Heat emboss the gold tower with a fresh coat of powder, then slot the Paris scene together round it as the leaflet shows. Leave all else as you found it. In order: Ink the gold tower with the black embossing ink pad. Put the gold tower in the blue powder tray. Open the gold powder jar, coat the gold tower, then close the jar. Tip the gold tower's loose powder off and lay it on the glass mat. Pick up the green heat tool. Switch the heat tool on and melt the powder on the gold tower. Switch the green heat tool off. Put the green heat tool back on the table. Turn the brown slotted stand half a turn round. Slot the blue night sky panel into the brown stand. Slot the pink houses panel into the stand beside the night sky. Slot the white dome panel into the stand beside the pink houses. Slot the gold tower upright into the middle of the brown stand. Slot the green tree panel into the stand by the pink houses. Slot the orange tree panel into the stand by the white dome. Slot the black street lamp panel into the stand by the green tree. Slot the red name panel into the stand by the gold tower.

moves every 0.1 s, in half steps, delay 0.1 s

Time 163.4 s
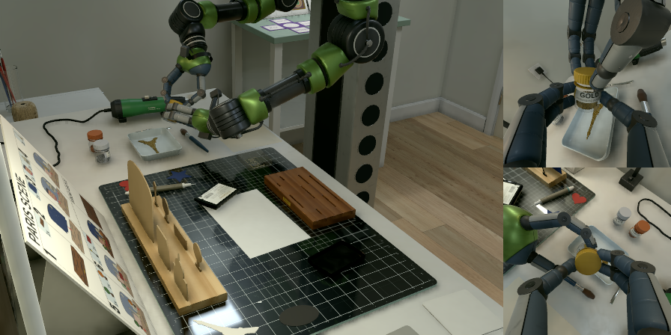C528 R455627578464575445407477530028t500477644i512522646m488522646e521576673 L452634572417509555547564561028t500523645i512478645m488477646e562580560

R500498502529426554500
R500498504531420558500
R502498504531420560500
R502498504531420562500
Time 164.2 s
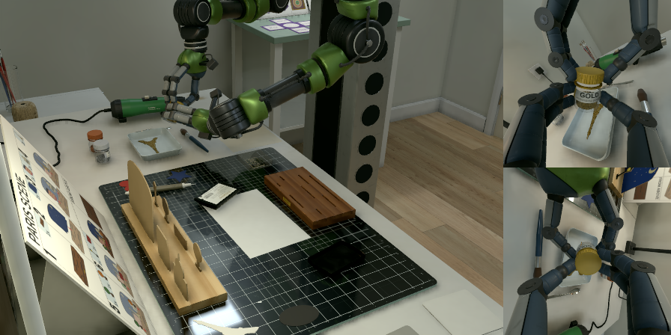C528 R454627579467572439458431441028t500477644i512522646m488522646e515577673 L452634572417509555547564561028t500523645i512478645m488477646e562580560

R500496502531420562500
R500498502531420562500
R500498502529418562500
R502496502531418560500
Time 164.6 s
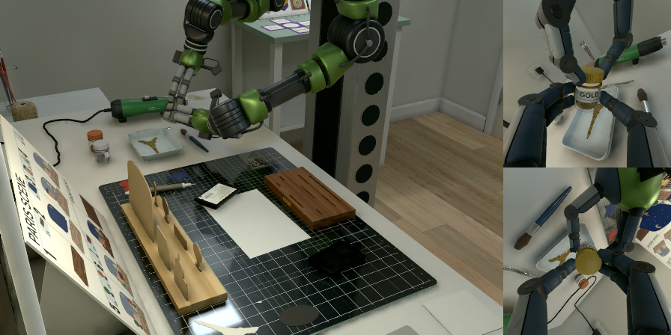C528 R454627579471573438517440422028t500477644i512522646m488522646e513577676 L452634572417509555547564561028t500523645i512478645m488477646e562580560

R502496502531418560500
R502496500531418562500
R502498500529418562500
R502498500529418562500
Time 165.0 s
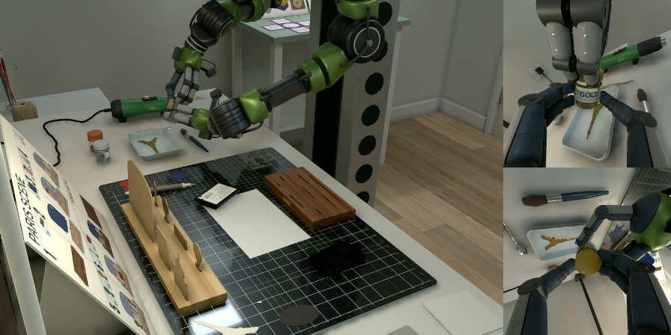C528 R454627579475575439570471435028t500477644i512522646m488522646e512575681 L452634572417509555547564561028t500523645i512478645m488477646e562580560

R502498502529418560500
R502496502531418560500
R504498502531418560500
R504498500529418560500
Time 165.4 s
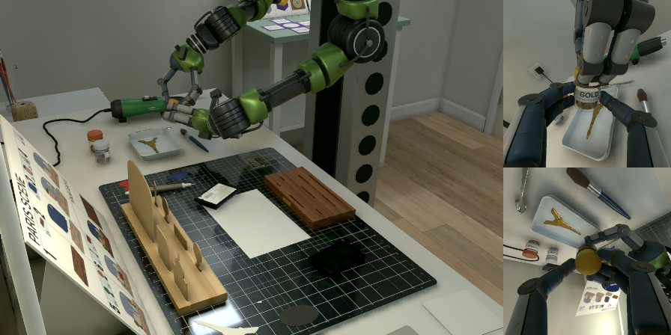C528 R453627579477578442597511476028t500477644i512522646m488522646e513573687 L452635572417509555547564561028t500523645i512478645m488477646e562580560

R504498500529418560500
R504494502527424554500
R506490506524434548500
R508482514516454534500
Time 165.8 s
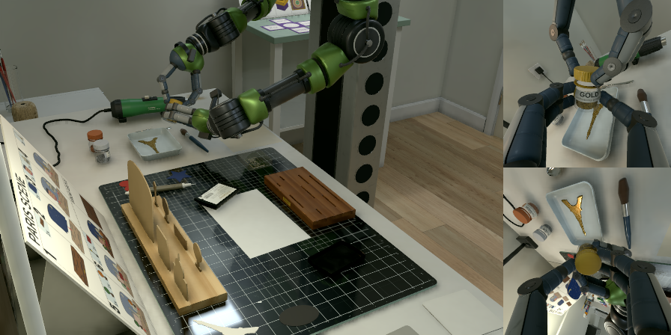C528 R454626579476580446586544527028t500477644i512522646m488522646e518571690 L452635573417509555547564561028t500523645i512478645m488477646e562580560

R506472524508474522500
R496464540502496510500
R484456552498510504500
R473454560496518502500
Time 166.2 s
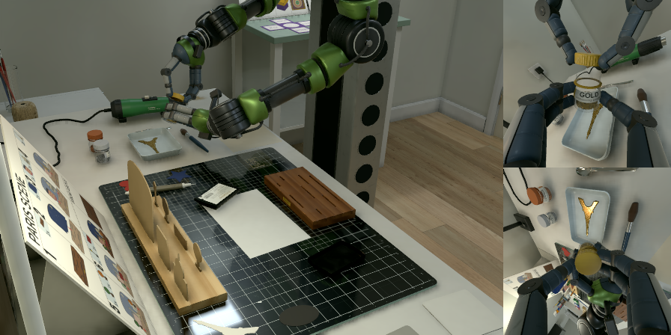C528 R454622582474580447570554547028t500477644i512522646m488522646e524569693 L452635572417509555547564561028t500523645i512478645m488477646e562580560

R469456558496520502500
R478470540496516502500
Rt500525490i500476490
hold
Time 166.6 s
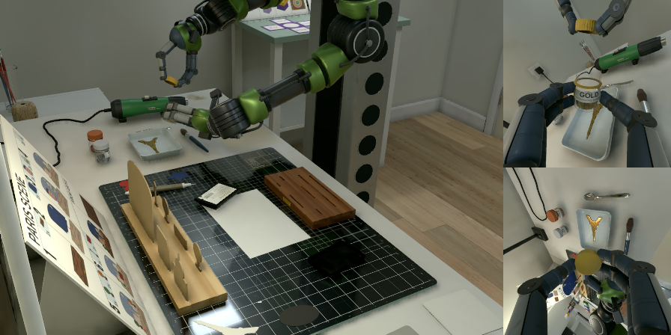C528 R449615592467579448574556538028t500477644i512522646m488522646e532565695 L452635572417509555547564561028t500523645i512478645m488477646e562580560

hold
hold
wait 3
R500500498
hold
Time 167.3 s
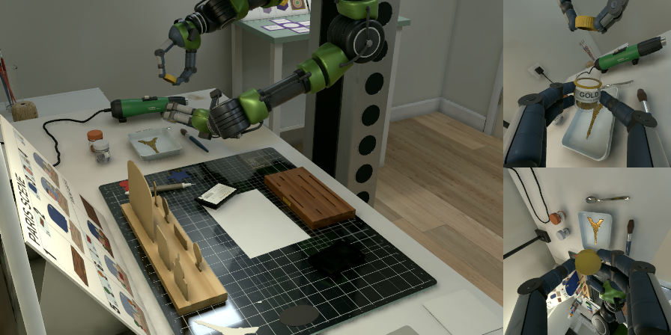C528 R449615592466578448574556537028t500477644i512522646m488522646e533565695 L452635572417509555547564561028t500523645i512478645m488477646e562580560

hold
hold
L494498494492512504500
L486500488482524508500
